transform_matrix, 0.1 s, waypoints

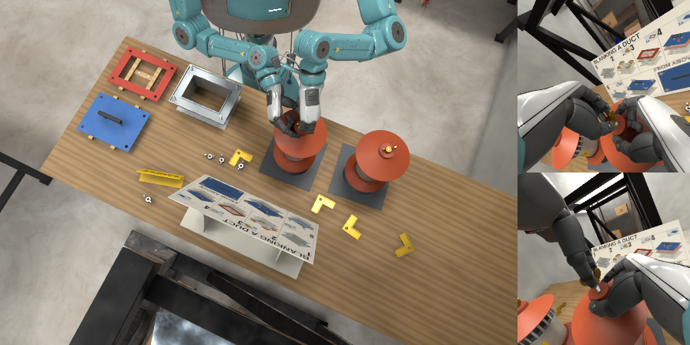R 519 127 263, 44 79 -42, 88 -48 3, 23, tips 16 20 124, 15 73 125, 6 44 72. L 522 130 302, 0 0 -100, -99 -15 0, 8, tips 14 -34 124, 24 -57 125, 6 -57 126. Base. Camera 940 11 1251, -28 0 -96, -2 100 1
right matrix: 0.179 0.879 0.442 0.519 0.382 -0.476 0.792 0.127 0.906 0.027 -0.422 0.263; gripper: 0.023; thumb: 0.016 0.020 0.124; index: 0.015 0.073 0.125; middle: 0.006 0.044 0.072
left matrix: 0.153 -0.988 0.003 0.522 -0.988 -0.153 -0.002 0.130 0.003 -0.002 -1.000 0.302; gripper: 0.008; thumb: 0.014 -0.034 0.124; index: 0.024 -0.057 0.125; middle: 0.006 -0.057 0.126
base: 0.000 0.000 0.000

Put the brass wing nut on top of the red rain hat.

right matrix: 0.182 0.879 0.442 0.519 0.384 -0.477 0.791 0.126 0.905 0.026 -0.424 0.258; gripper: 0.008; thumb: 0.016 0.036 0.121; index: 0.017 0.057 0.121; middle: 0.006 0.044 0.070
left matrix: 0.145 -0.989 0.002 0.522 -0.989 -0.145 -0.002 0.130 0.002 -0.002 -1.000 0.302; gripper: 0.000; thumb: 0.014 -0.043 0.121; index: 0.023 -0.052 0.123; middle: 0.006 -0.050 0.123
